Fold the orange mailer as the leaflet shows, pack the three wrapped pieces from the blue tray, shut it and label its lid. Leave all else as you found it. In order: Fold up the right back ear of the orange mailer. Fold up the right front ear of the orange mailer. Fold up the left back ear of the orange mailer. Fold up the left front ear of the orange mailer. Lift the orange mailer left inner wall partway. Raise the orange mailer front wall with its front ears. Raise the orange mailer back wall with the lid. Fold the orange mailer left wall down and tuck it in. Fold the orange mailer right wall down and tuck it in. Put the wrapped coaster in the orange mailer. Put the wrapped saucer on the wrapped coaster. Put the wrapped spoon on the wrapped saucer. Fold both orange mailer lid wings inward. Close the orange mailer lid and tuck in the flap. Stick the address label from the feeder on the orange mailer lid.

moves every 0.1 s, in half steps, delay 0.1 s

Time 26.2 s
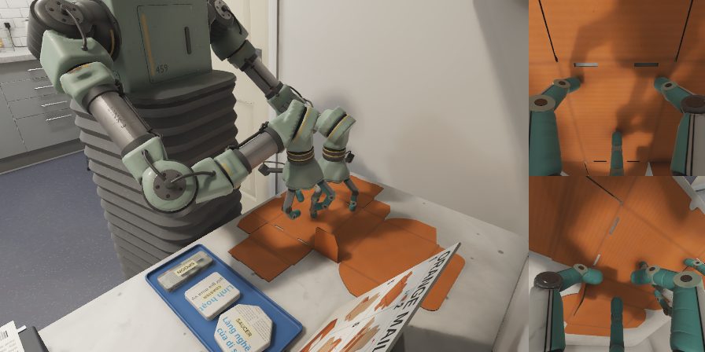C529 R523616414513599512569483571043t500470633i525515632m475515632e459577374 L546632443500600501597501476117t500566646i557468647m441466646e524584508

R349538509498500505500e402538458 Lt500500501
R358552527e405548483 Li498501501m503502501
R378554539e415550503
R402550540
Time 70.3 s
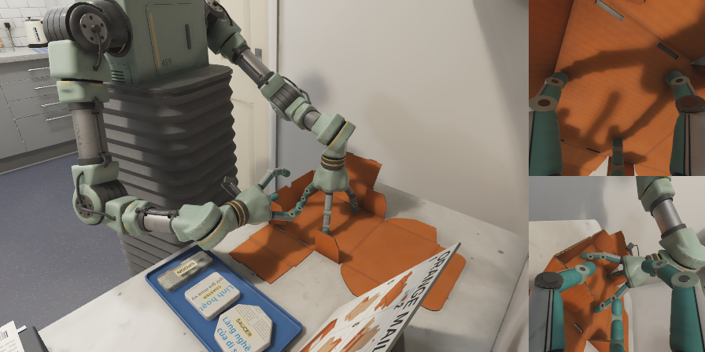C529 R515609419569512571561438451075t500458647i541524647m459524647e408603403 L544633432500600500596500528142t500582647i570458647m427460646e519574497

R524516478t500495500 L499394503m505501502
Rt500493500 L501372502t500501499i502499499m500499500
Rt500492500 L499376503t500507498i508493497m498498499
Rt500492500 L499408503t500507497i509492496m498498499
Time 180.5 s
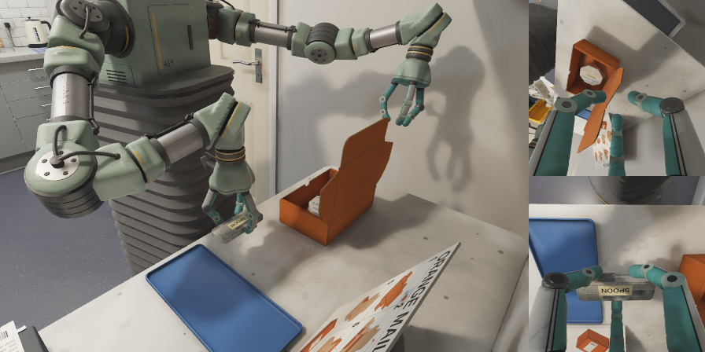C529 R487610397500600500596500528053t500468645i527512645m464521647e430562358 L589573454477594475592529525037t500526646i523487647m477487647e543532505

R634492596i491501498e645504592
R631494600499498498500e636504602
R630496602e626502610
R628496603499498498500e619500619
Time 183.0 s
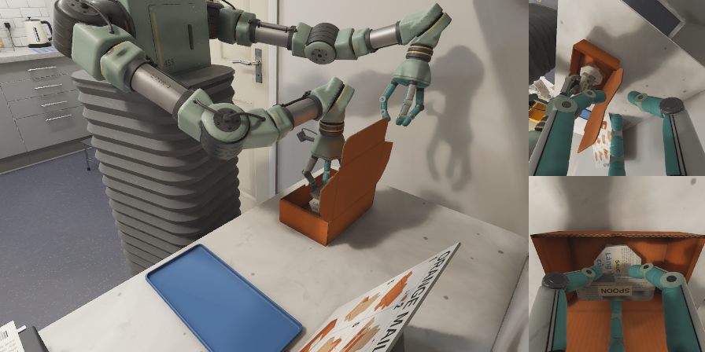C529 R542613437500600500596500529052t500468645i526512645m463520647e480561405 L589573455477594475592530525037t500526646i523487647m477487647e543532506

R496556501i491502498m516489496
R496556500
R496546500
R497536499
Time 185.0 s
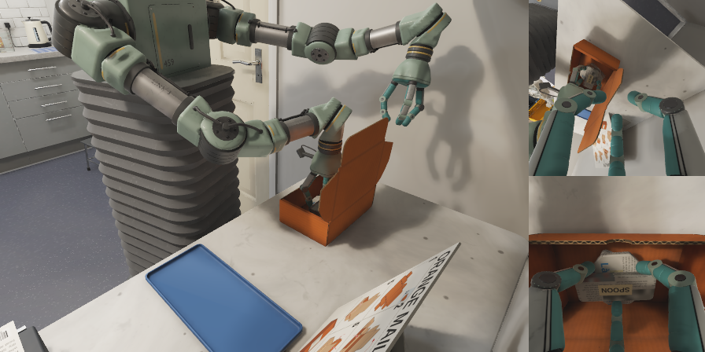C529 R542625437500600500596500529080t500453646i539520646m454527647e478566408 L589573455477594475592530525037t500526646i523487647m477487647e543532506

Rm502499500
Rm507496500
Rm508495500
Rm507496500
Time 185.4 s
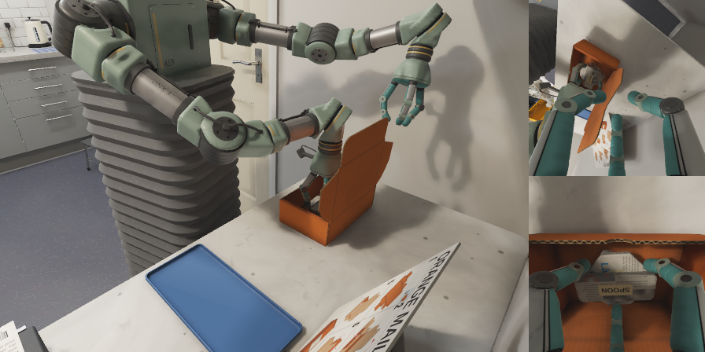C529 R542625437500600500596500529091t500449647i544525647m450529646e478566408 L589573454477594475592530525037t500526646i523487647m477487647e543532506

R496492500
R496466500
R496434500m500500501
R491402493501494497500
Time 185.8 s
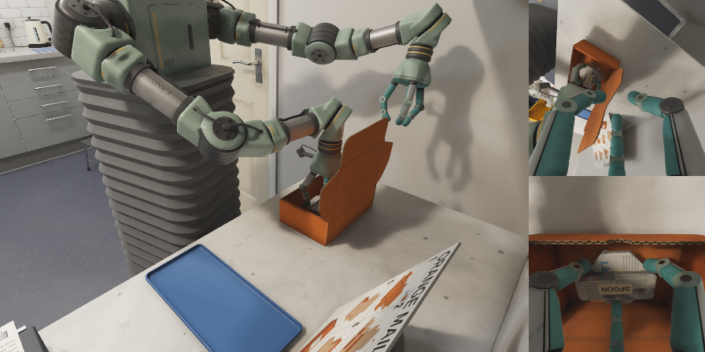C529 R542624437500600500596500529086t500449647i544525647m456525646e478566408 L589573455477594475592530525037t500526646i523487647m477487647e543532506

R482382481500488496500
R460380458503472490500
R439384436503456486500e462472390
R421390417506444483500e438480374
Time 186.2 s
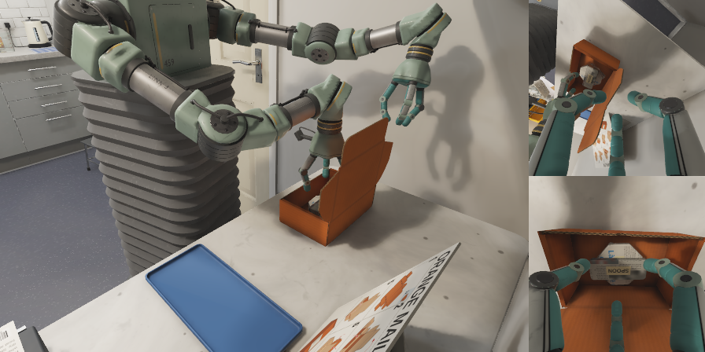C529 R540609435502600501594498534086t500449647i544525647m456526647e478560400 L589573455477594475592530525037t500526646i523487647m477487647e543532506

R411394408507436480500e424482371
R409396402507434478500e415480374
R411398402507432478500e410480383
R427402393507428478500e410484400
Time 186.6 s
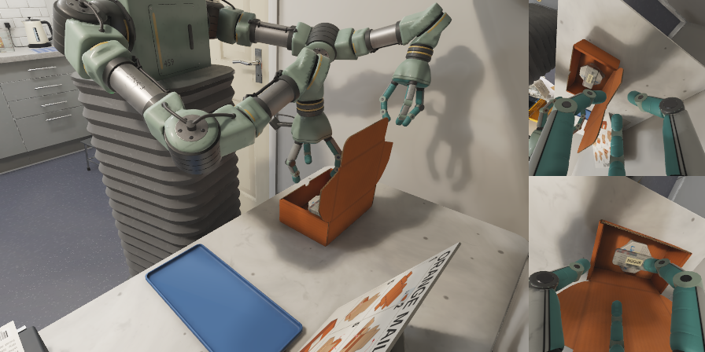C529 R529592423512599506578487561086t500449647i544525647m456526647e468557380 L589573454477594475592530525037t500526646i523487647m477487647e543532506

R451408384508426476500e418490422
R493424376508426476500e444500455
R532440376507432478500e477504485
R551460393505442481500e508506510
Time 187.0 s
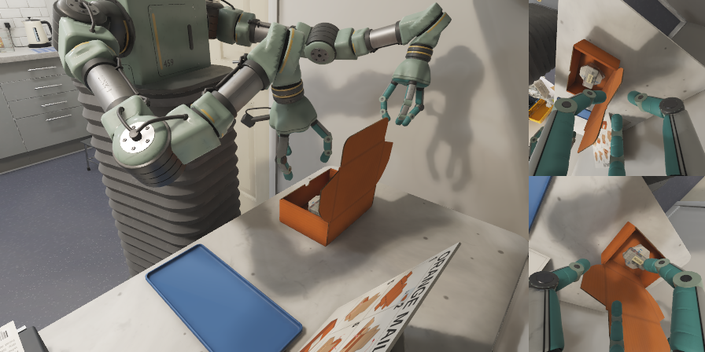C529 R520578406520597516548476585086t500449647i544525647m456526647e455554366 L589573454477594475592530525037t500526646i523487647m477487647e543532506

R551474416503456486500
R536486448503472490500
hold
R505494490499494496500
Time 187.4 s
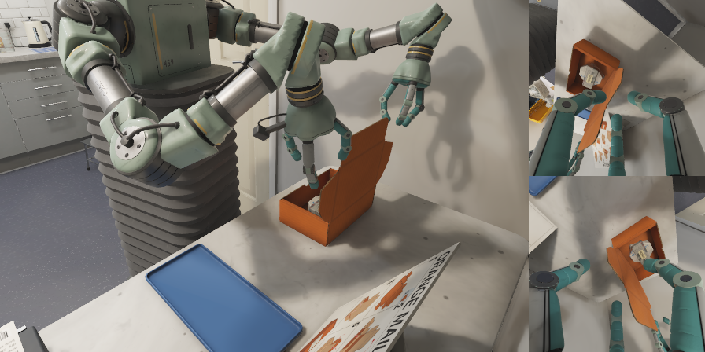C529 R528573391523594525522470593086t500449647i544525647m456526647e455555367 L589573454477594475592530525037t500526646i523487647m477487647e543532506

hold
hold
hold
hold
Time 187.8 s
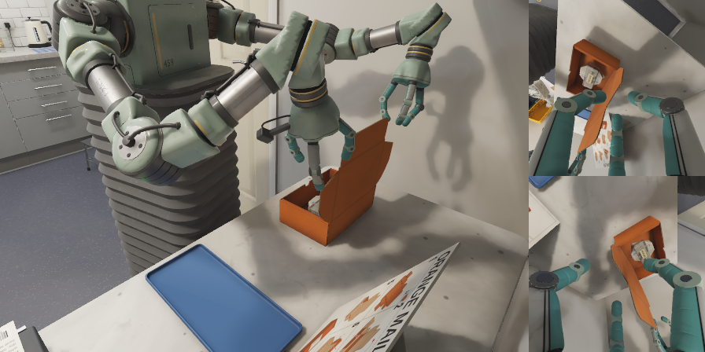C529 R529573390523594525519470594086t500449647i544525647m456526647e456555367 L589573454477594475592529525037t500526646i523487647m477487647e543532506

hold
R499498503
R500498504
hold
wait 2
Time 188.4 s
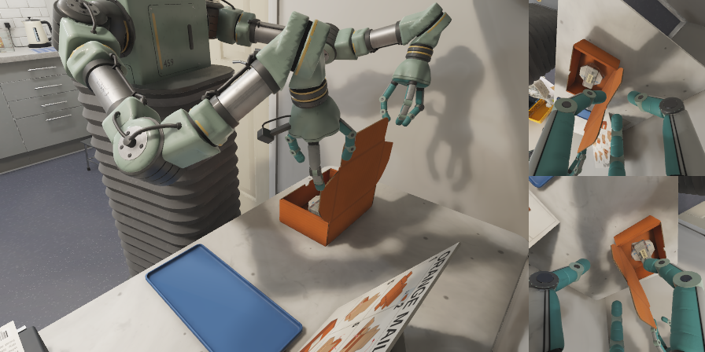C529 R529573390523594525519470594086t500449647i544525647m456526647e456555368 L589573454477594475592530525037t500526646i523487647m477487647e543532506

hold
R497496503 L495496504
R498496505 L495496508 B500499500
R499496509 L496496512 B501497499
R501496513 L496496517 B501495499
R505498518 L497496520 B502493498
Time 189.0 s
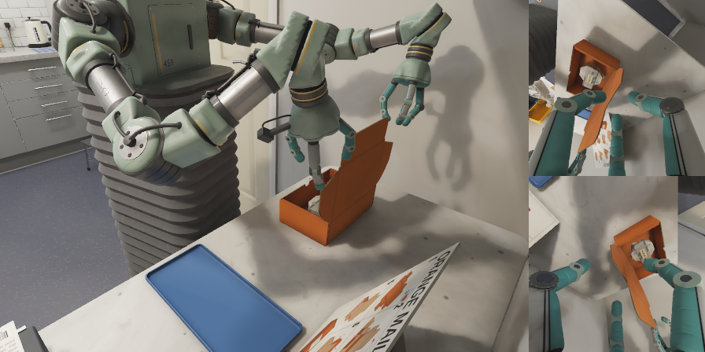C529 R529573390523594525519471594086t500449647i544525647m456526647e456555367 L589573455477594475592530525037t500526646i523487647m477487647e543532505

R504498522500498500500 L499496524 B502491498
R506498528 L499496530500498500500 B503490498
R509498533 L501496536 B503489498
R511496539 L501496542 B503488497
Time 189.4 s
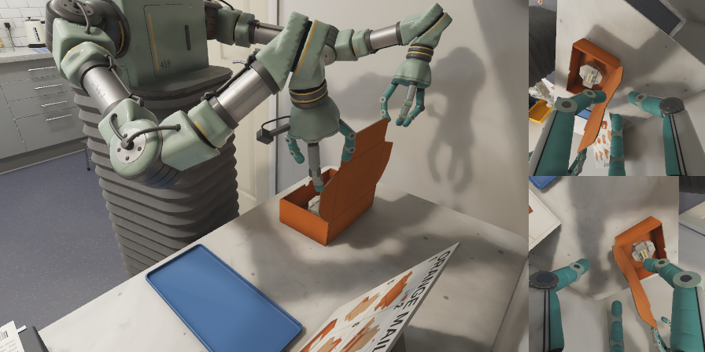C529 R529573389523594525519471594086t500449647i544525647m456526647e456555365 L588573453477594475592530525037t500526646i523487647m477487647e543533504

R510496543500498500500 L503496546500498500500 B503487497
R510496543e526506529 L504496550 B503486496
R512498547 L505496552500498500500 B504485496
R512498549500498500500 L506496554500498500500 B504484496
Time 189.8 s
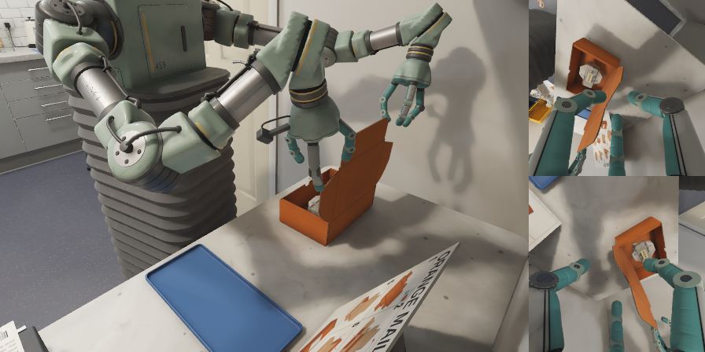C529 R529573389523594525519471594086t500449647i544525647m456526647e456555362 L588573453477594475592530525037t500526646i523487647m477487647e542534503

R513498551 L506496555 B504484497
R514496553502498499500 L507496557500498500500 B504483496
R514496553 L506496560500498500500 B504483496
R514496553500498500500 L506496560500498500500 B504483496
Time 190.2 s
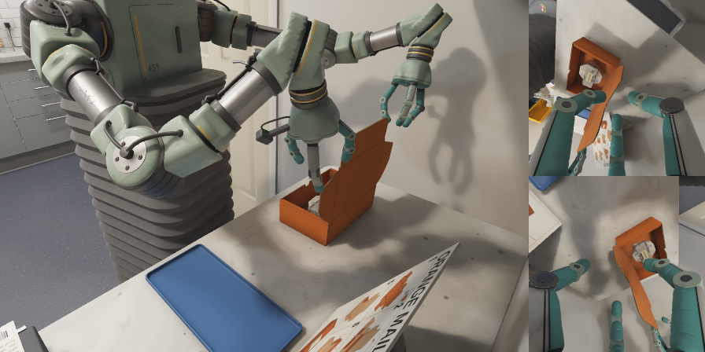C529 R528573389523594525519471594086t500449647i544525647m456526647e457555358 L588573453476594475592530524037t500526646i523487647m477487647e542535501

R513498551500498500500 L505496558 B504484496
R514496553e532504537 L507496557500498500500 B504484496
R515496550500498500500 L506496555500498500500 B504484496
R514496548 L506496554 B504485497
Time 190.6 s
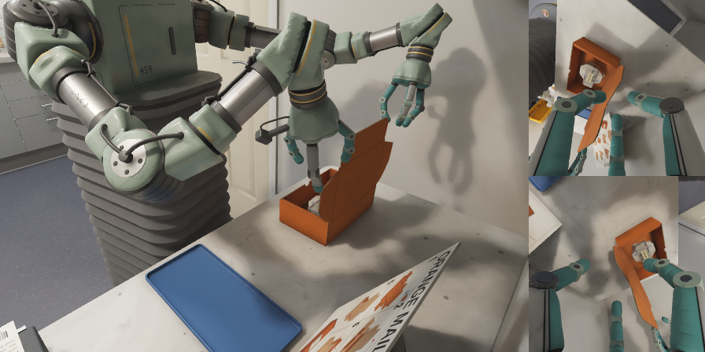C529 R528573389523594525519470594086t500449647i544525647m456526647e458555355 L588573453476594475592530524037t500526646i523487647m477487647e541535499

R513496544499498498500 L504496548500498500500 B504486497
R510496543 L505496545 B503487497
R509498539 L504496544500498500500 B503488497
R507498536500498500500 L503494540 B503490498
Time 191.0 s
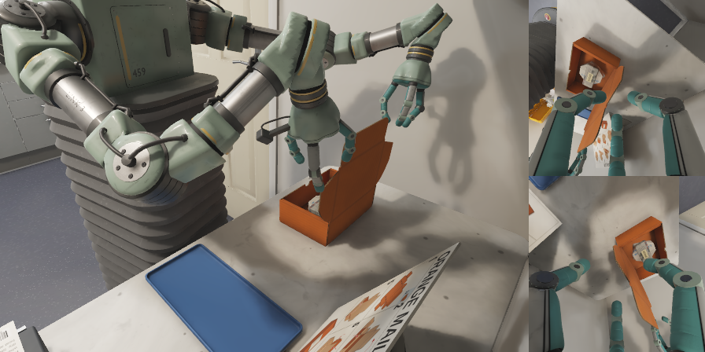C529 R529573389523594525519471594086t500449647i544525647m456526647e459555353 L588573453476594475592530524037t500526646i523487647m477487647e540535497

R508498531 L500494534 B502491498
R506498526 L502496527 B502492498
R504496522 L500496523 B502494498
R501496515 L498496518 B501496499
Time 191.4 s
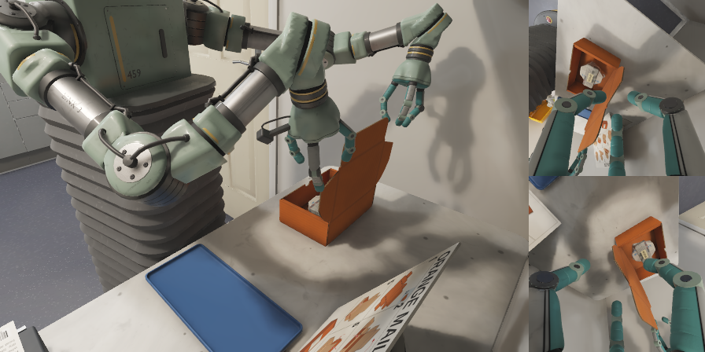C529 R529573389523594525519471594086t500449647i544525647m456526647e460555352 L588573453476594475592530524037t500526646i523487647m477487647e539534495

R502498510 L498496511
R498496507 L495496508 B500499500
hold
hold
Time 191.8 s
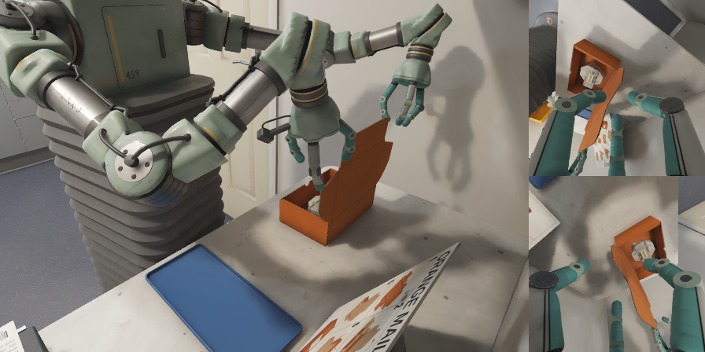C529 R529573390523594525519471594086t500449647i544525647m456526647e460555352 L589573454476594475592530524037t500526646i523487647m477487647e539534495

hold
R497500499i499500500 L492500497
R501512502503500501500t500509500i492496500m508496500 L489524489503498503500
R507526506503500503500t500512500i490494500m510494500 L484552480507496506500e497514471
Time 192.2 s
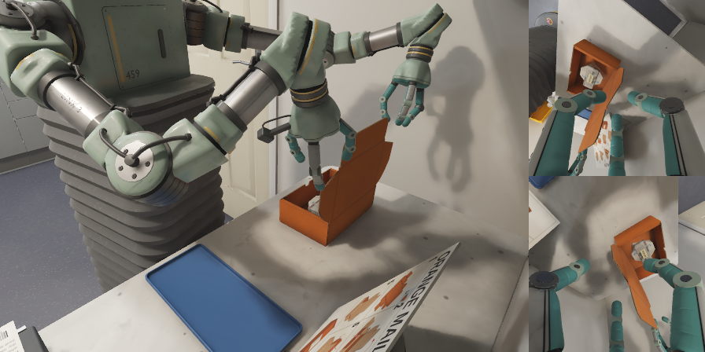C529 R529573390523594525519471594085t500449647i544525647m456525647e460555352 L588574454476594475592530524037t500526646i523487647m477487647e539534495

R510538509506500504500t500512500i490494500m510494500 L480568476
R512544508506500504500t500512500i489494500m511494500 L478572476506498504500
R510542509t500513500i489494500m511494500 L476568482
R508538510503500503500t500502499i498499499m503498499 L476560483
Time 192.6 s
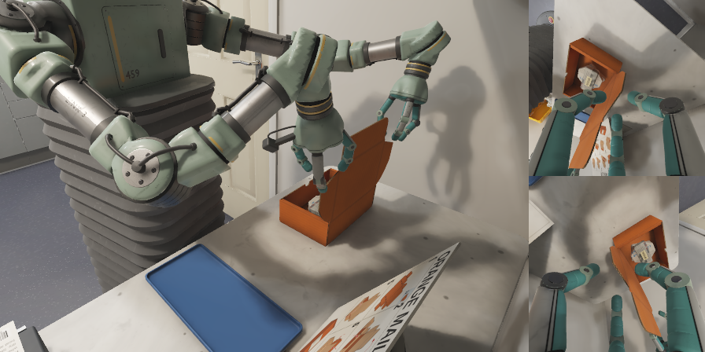C529 R531579391521594527520469593055t500466647i531518647m469518647e460558355 L586584451473594478591532526037t500526646i523487647m477487647e538538493

R506534510t500506498i493496498m508496497 L481540490
R504534509t500504500i496498500m504498500 L487520494
R504532509t500504500e501526532
R504530509t500500501i499500500m500499500
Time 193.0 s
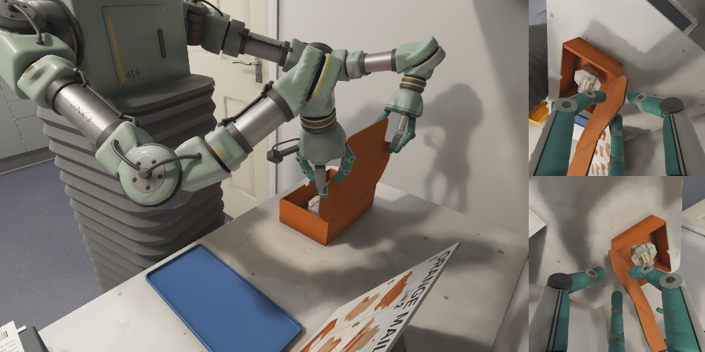C529 R532585393520594528520468593040t500473646i525514646m476514646e460562359 L584591449473594478591532527037t500526646i523487647m477487647e536543492

R504528509t500505498i493496497m507495497
R503526507t500501500i499499500m501499500
R502518506t500499501
Rt500498501
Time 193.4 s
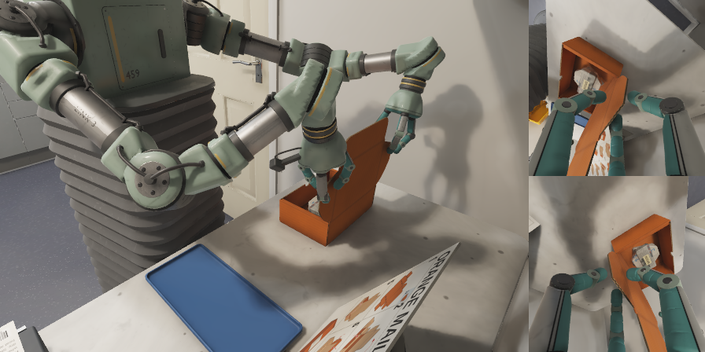C529 R533590394520594528520468593033t500475646i521512645m479512646e460565362 L584591449473594478591532527037t500526646i523487647m477487647e536543492

hold
hold
R496496500
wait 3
L495496498
R495496498 L494494496
hold
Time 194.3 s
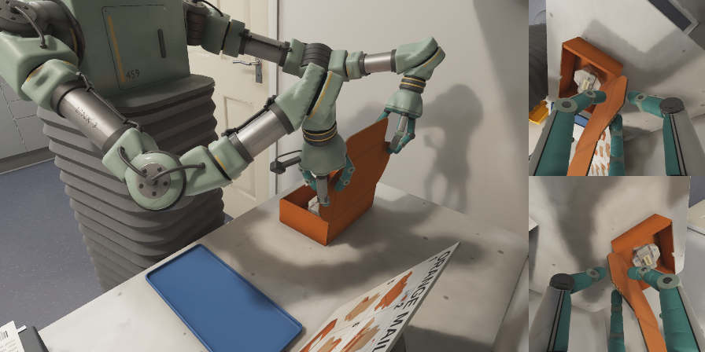C529 R534591395520594528520468593036t500473647i523513646m477513647e460566363 L584591449473594478591532527037t500526646i523487647m477487647e536543492

hold
hold
hold
Rt500503500i498499500m503499500 Lt500498500i497502500m503502500
Rt500505500i496498500m504498500 Lt500496500i495503500m504502500
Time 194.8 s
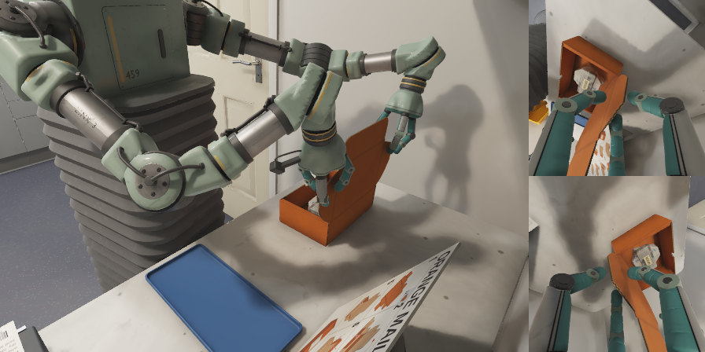C529 R533591394520594528520468593036t500474647i523513646m477513647e460566363 L584591449473594478591532527037t500526646i523487647m477487647e536543492

Rt500505500m504498500 Lm505503500
Rt500505500i496498500m504497500 Lt500496500i495503500m505503500
Rt500505500i496498500m504497500 Lt500496501i495503500m505503500
Rt500505500i496498500m505497500 Lt500496501i495503500m505503500
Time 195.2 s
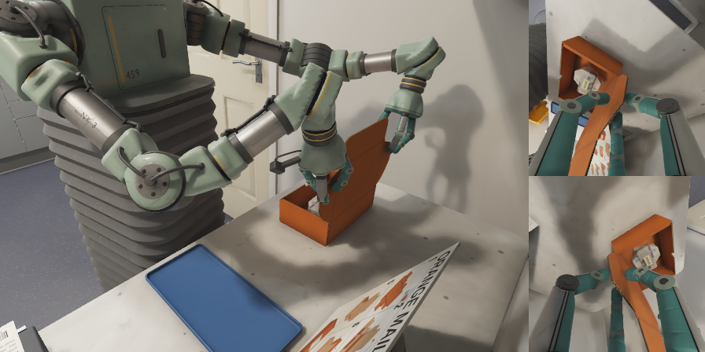C529 R533591394520594528520468593025t500480647i518511646m482510647e460566363 L584591449473594478591532527025t500521646i517490647m482490647e536543492

Rt500505500i496498500m505498500 Lt500495500i495503500m505503500
Rt500505500i496498500m505498500 Lt500494500i495503500m505503500
Rt500505500i496497500m505497500 Lt500494500i495503500m505503500
Rt500505500i496497500m505497500 Lt500495500i495503500m505503500
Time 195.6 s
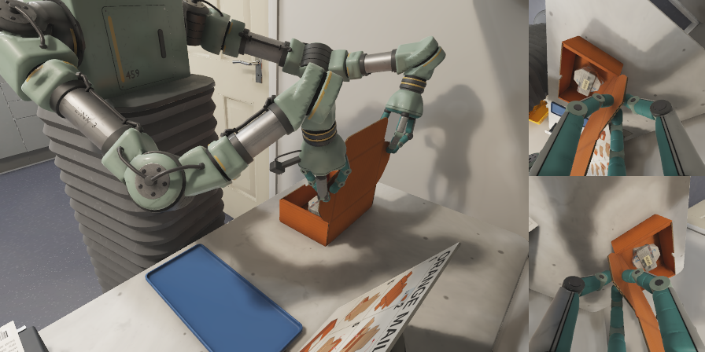C529 R533591394520594528520468593013t500486647i514508647m487507647e460566363 L584591449473594478591532527012t500515647i511494647m488493647e536543492

Rt500505500i496497500m505497500 Lt500494500i495503500m505503500
Rt500505500i496498500m505497500 Lt500494499i499500499m506503499
Rt500501500i495498500m506497500 Lt500494499m501500499
Rt500503498i495497497m505498497 Lt500496498i494504497m505502497
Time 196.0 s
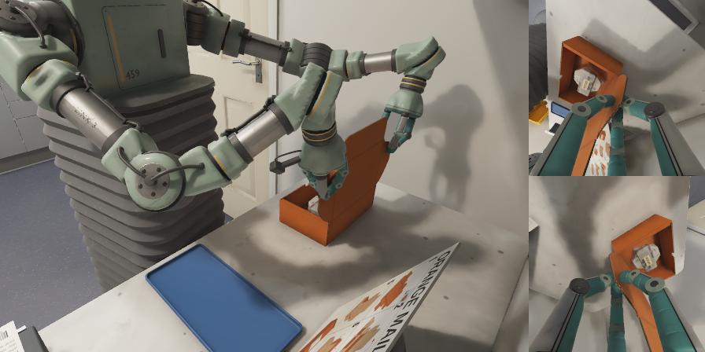C529 R533591394520594528520468593004t500491647i511506647m492504648e460566363 L584590449473594478591532527004t500509647i510494648m492496648e536543492

Rt500509495i488493492m512494492 Lt500492495i485509492m512506493
Rt500515491i481489486m518490486 Lt500486492i478513487m519511488
Rt500515491i480489486m519490486 Lt500484490i476514483m521511485
Rt500515491i480488486 Lt500485491i477513484
Rm519490486
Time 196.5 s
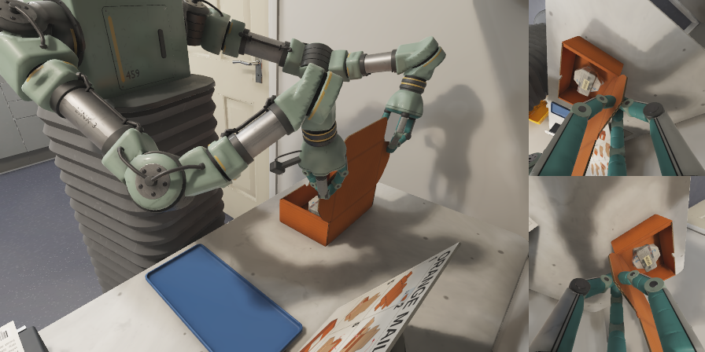C529 R534591394520594528520468593000t500493646i509505646m494503646e460566363 L584591449473594478591532526000t500507646i508495647m494498646e536543492

Rt500514492
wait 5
R494496500500506500500 L493496503501492497500
R493494503498514501500 L491496504501484497500
R490494506498526501500 L486496508503474497500
R487494509497534503500 L483494511503466497500
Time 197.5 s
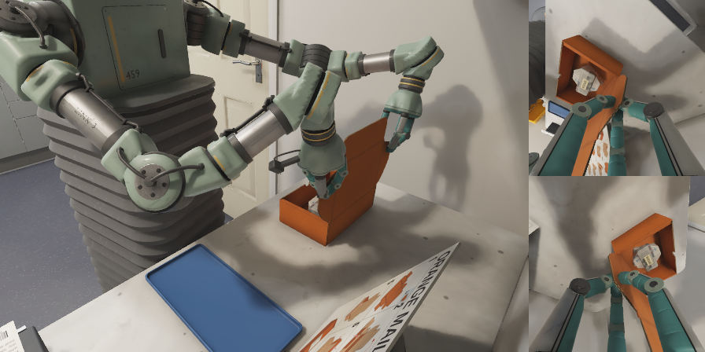C529 R533591395521594527524468592000t500493646i509505646m494503646e459566363 L584591449475594477590531531000t500507646i508495647m494498646e536544494

R485496512497542503500 L480494510503458497500
R484496515497544503500e498506505 L478494511504454499500
R486496514497546503500e500504506 L479494508504454499500
R487496516497546503500e503502507 L479496506504454499500
